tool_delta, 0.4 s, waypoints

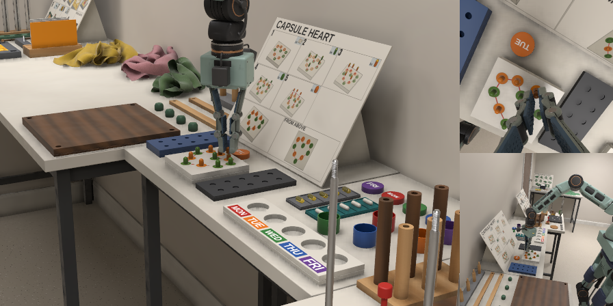R -4 475 1489, 1 100 0, 95 -1 -31, 9. Base. Camera 535, 0 32 95, 100 0 0

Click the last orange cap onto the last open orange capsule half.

R500500506500500500491 B500500500
